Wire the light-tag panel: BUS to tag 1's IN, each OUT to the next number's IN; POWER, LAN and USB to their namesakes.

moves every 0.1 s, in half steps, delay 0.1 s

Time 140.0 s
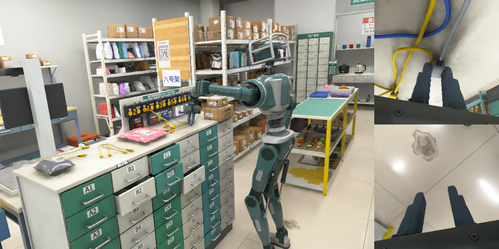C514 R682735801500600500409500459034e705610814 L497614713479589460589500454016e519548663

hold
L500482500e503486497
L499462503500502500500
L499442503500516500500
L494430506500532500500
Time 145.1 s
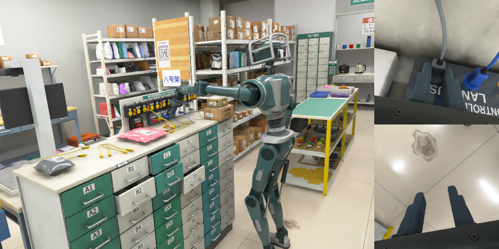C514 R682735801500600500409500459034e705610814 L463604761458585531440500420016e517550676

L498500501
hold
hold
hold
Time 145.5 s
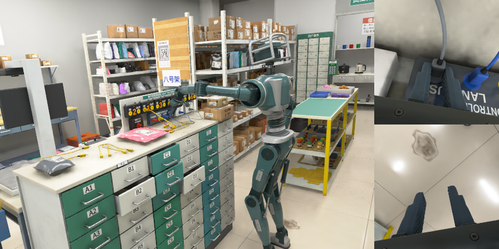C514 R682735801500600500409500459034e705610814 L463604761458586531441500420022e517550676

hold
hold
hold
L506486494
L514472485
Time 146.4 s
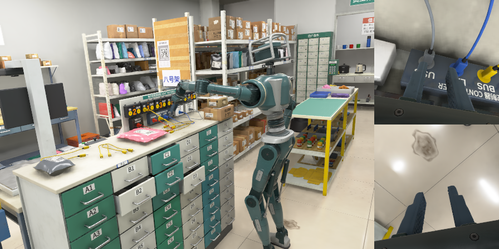C514 R682735801500600500409500459034e705610814 L466594752456586527448500414029e519547669

L476466405499436496500e510480472
L474472407499432496503e509480482
L475476409497430497500e506486492
L478482411499430496500e503494495
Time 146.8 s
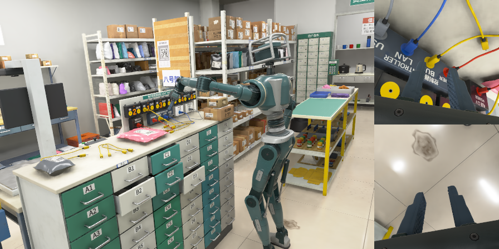C514 R682735801500600500409500459034e705610814 L461587731451587503494501400032e521542662

L481504416499432498500e501500496
L484530423499434498500e498508501
L490554451499444498500e494516513
L498568480499456498500e491518524
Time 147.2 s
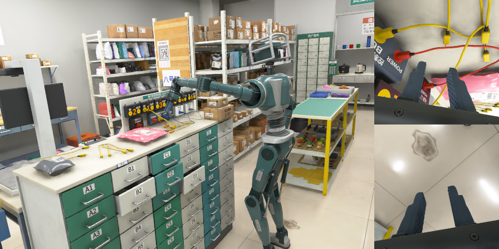C514 R682735801500600500409500459034e705610814 L457590713457588479544500410032e521542661

L501560496500474500500e492518520
L502542499500488500500
L501520497
hold
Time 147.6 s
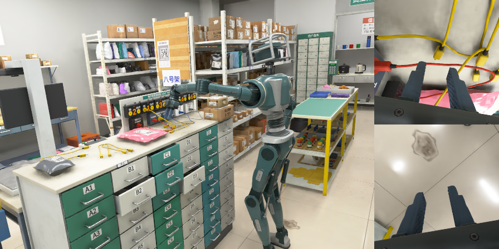C514 R682735801500600500409500459034e705610814 L458602712462588472559500420032e519546665

hold
L501500502
L500504500502502499496
L497516499506504492500
L496530495512506484491
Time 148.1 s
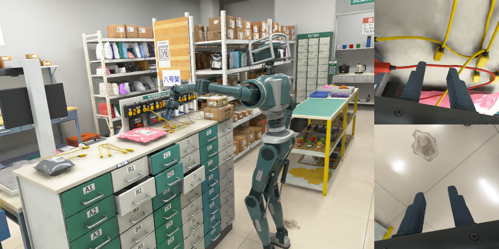C514 R682735801500600500409500459034e705610814 L458602712462589473559500419030e519546664

L494542494514508479500
L491548492516510478500
L491540492510506486500
L491526492503502495500
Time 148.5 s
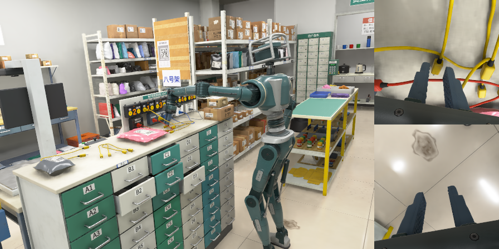C514 R682735801500600500409500459034e705610814 L456611711475595484554500416021e519551662

L496512499
L500504500
hold
L500500500500500500479
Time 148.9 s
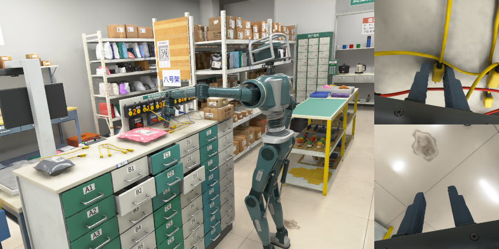C514 R682735801500600500409500459034e705610814 L455615710477596485553500415021e518553663

hold
L500500500
hold
hold
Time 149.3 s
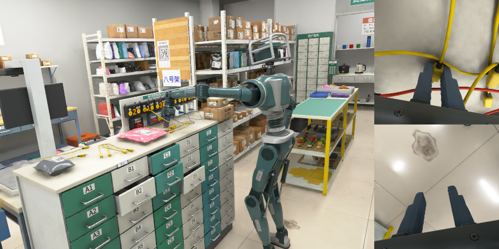C514 R682735801500600500409500459034e705610814 L455615710477596485553500415013e518553663

hold
L501484502
L505466503
L519450513501506502500
L530436522499514503500e510466486
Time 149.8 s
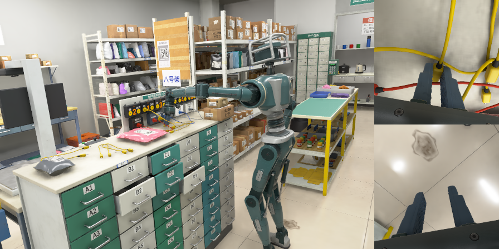C514 R682735801500600500409500459034e705610814 L455611710477596486553500415013e519552662

L531412524497524503500
L525394526497534505500
L524392534497540505500
L528404548498544507500
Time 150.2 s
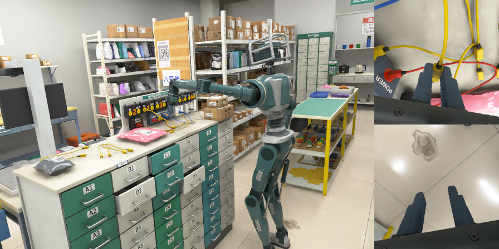C514 R682735801500600500409500459034e705610814 L462592715471595489537501407013e521544659

L545434574499548509500e507468515
L560466594499550509500e504476524
L566494601501550508500e499486530
L567510604502552508500
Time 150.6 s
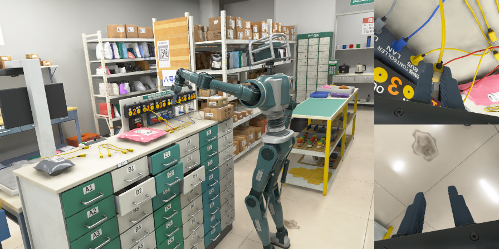C514 R682735801500600500409500459034e705610814 L471577730463593499501500400013e522538663

L567518604502550508500
L567518604502548508500
L569518604504544505500e498496551
L565518603504540505500e500496559
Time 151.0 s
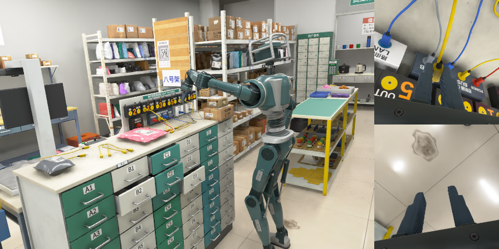C514 R682735801500600500409500459034e705610814 L486580754459590515464500407013e521537671

L540518598503532503500e502502565
L509516587503522503500
L487512563503512501500
L477506535
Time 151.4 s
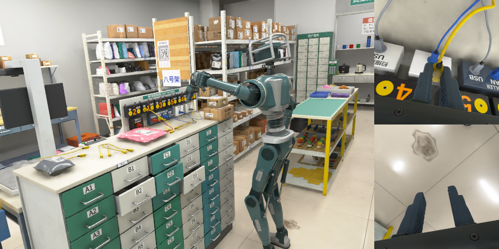C514 R682735801500600500409500459034e705610814 L495584776462589527442500419013e521537686

L483502514
hold
hold
L499500498500500500500
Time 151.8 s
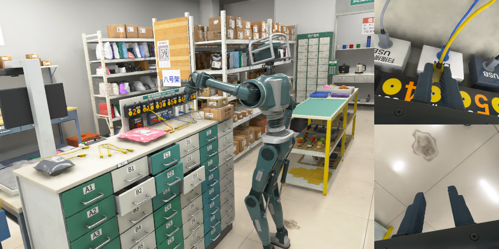C514 R682735801500600500409500459034e705610814 L492585781462588528440500420013e521539690

L497500499
L492496501499500498500
L487492504497500497500
L481492506497500497500
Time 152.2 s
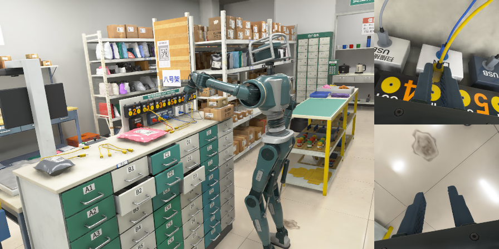C514 R682735801500600500409500459034e705610814 L491584780463589528440500420013e521539690

L480492509497500497500
L482494508
L486498509
L488500508
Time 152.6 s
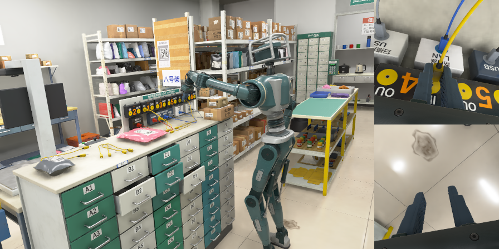C514 R682735801500600500409500459034e705610814 L487583782465590526440500420013e522539694

L486500509
L485500511
L483500514
L478500516503500503500
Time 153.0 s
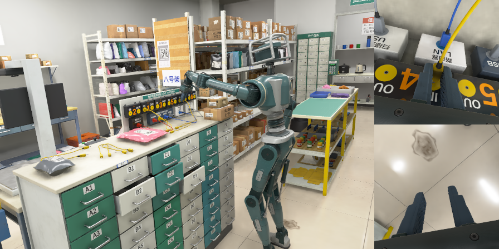C514 R682735801500600500409500459034e705610814 L484583784465590526440500420013e523540697

L473500519506500504500
L469500522507500508500e504498513
L471500522
L471500520
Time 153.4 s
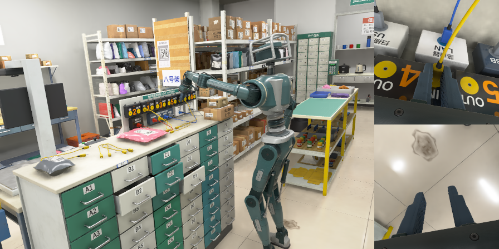C514 R682735801500600501409500459034e705610814 L483583785465590526440500420013e523541700

L473500519
L484500509506500504500
L494500502503500503500
L496500501503500501500
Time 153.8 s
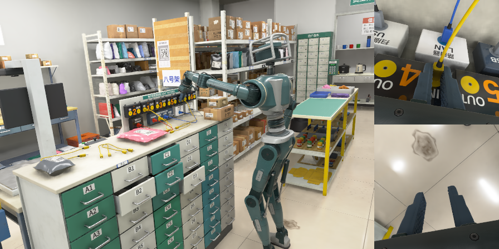C514 R682735801500600500409500459034e705610814 L482583786465590526440500420013e523541700

hold
hold
L498500501501500502500
L501500497
L498500501
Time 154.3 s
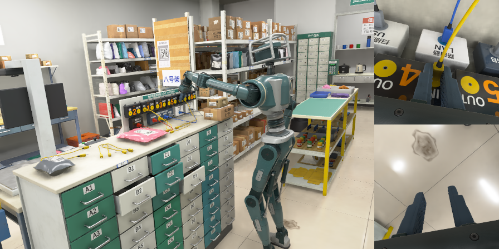C514 R682735801500600500409500459034e705610814 L482583786465590526440500420013e523540699

L496500501500500500513
hold
L500500500
hold
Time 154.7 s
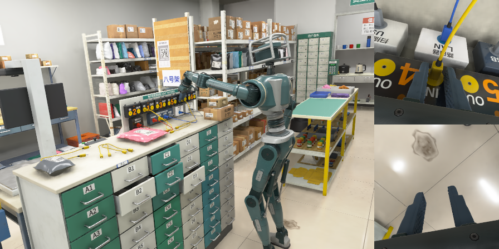C514 R682735801500600500409500459034e705610814 L482583786465590527440500420026e523541699

L502498499
hold
hold
L507488496
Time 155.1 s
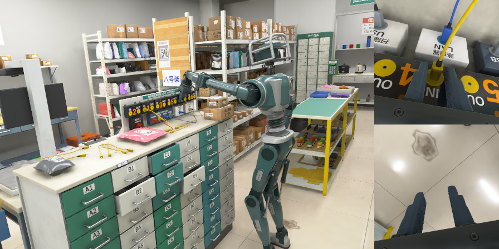C514 R682735801500600500409500459034e705610814 L482583785465590527440500420026e523540699

L513472487
L517462469500496500500
L515464447500492500500
L502482420500482500500e493482431
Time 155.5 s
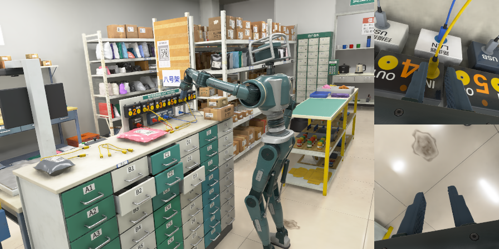C514 R682735801500600500409500459034e705610814 L485576781464589526442500419026e523538695

L488504397500468500503e492490416
L480518385499458498500e493500414
L477522383500452500500e496506422
L477524381498448501500e500510427
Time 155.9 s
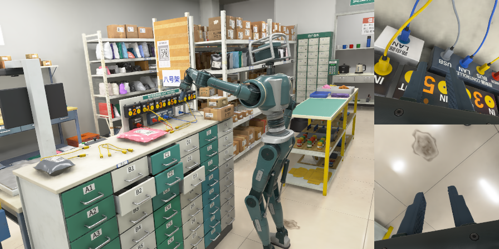C514 R682735801500600500409500459034e705610814 L482577758458589516465501406029e521536678

L479524381498444501500e503512432
L479524381500440500500e505512437
L479524381500438500500
L480522380498438501500
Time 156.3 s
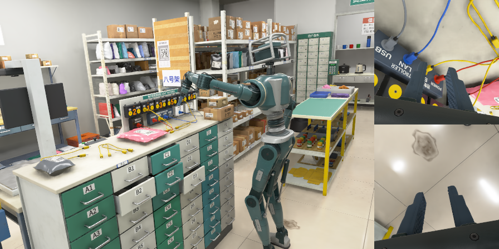C514 R682735801500600500409500459034e705610814 L477583731455589497508501400029e522538662

L481524382498440501503
L481524382498442501500
L481524382498444501500e515520449
L481524382498448501500e518520450
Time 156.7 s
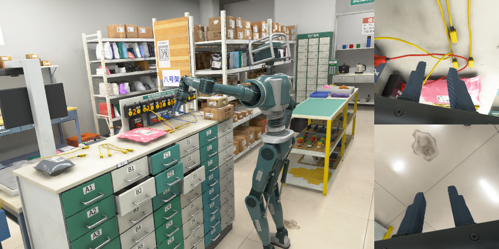C514 R682735801500600500409500459034e705610814 L473588704461589477551500414032e524544649

L484524390500456500500e516528453
L488538409500464500500e513528462
L491548433498472501500e510522474
L495546464498484501500
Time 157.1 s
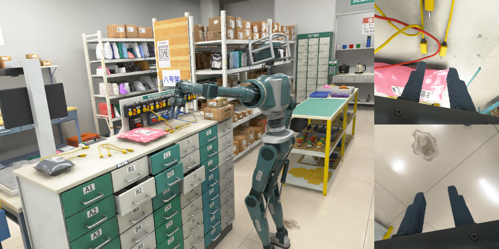C514 R682735801500600500409500459034e705610814 L470596682470589466576501435032e528549639

L498536488
L499518498
L500506500500500500500
hold
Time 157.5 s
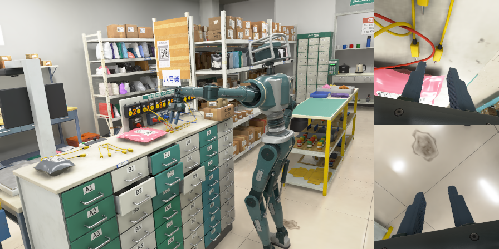C514 R682735801500600500409500459034e705610814 L470602679472589464579500439032e529552637

hold
L493508490500500500497
L484516478
L478524469498498501494
L475530468498498501491
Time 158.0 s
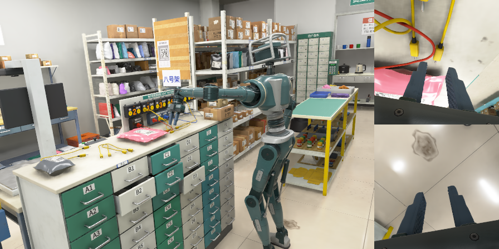C514 R682735801500600500409500459034e705610814 L468604676472589464579500439029e529553636

L479536475
L486536483
L493530492
L499522498
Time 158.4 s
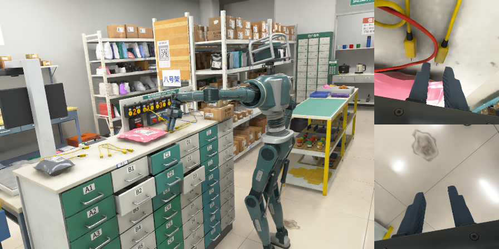C514 R682735801500600500409500459034e705610814 L463611671472589463580500440020e529555636

L506510506
L510504511
L511502515
L513502515
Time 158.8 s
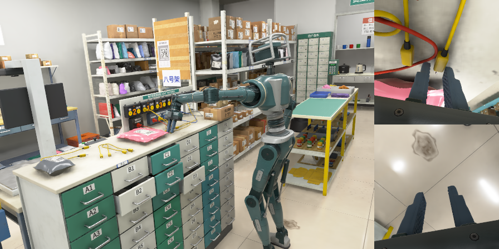C514 R682735801500600500409500459034e705610814 L464614672472588463580500440020e529556636

L513502515
L513502513
L509502508
hold
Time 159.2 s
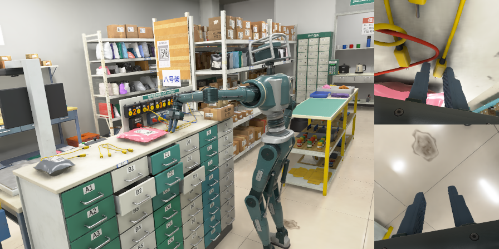C514 R682735801500600500409500459034e705610814 L466614675471588463580501440020e528555637

hold
L504502501499500498480
hold
hold
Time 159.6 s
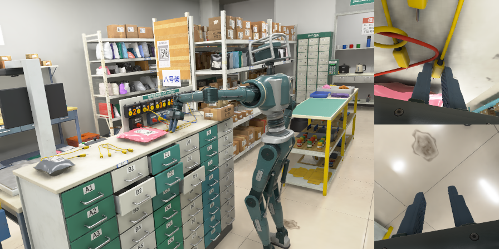C514 R682735801500600500409500459034e705610814 L466614675471588463580501440014e528555637

hold
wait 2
L501486497e502490499
L501468496499502498500
L499448504500512500500
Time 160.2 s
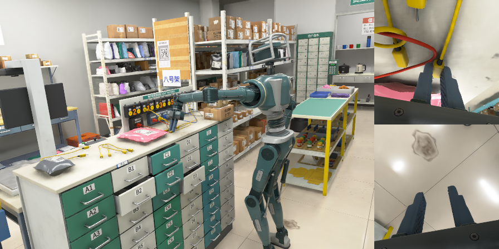C514 R682735801500600500409500459034e705610814 L467613675472589463580500440013e528555637

L499436517500526500500
L503428535500544500500
L506428551500558500500
L505434561500564500500
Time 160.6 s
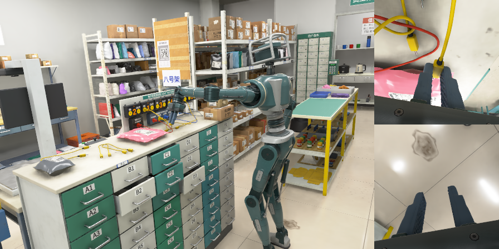C514 R682735801500600500409500459034e705610814 L467600679465589470566500425013e530553634

L500444567500566500500e503480501
L494458573500570500500
L491472576500570500500
L486482580500568500500
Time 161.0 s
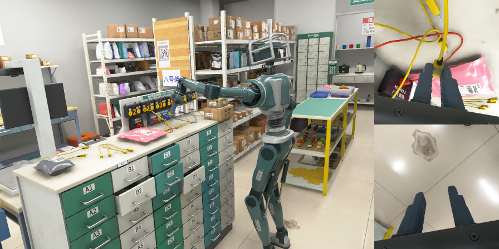C514 R682735801500600500409500459034e705610814 L467587694454588490521500402013e530549635

L483486583502568499500
L481486590502568499500
L477488591500566500500
L467492582500554500500e480482555
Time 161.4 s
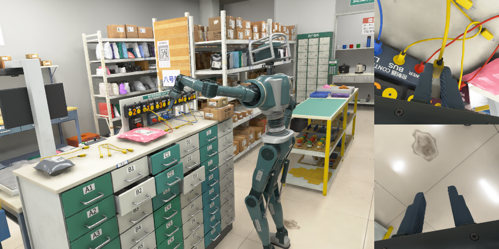C514 R682735801500600500409500459034e705610814 L463583712456588515468500405013e527547641

L461498567500542500500e482482556
L465502547501524502500
L471502528
L483502514
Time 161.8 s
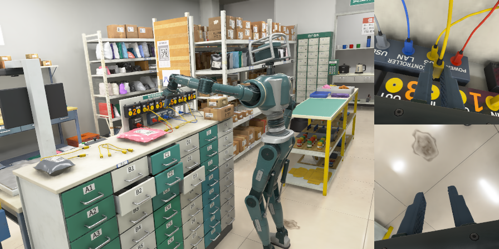C514 R682735801500600500409500459034e705610814 L456582728462588528440500420013e523544653

hold
hold
hold
hold
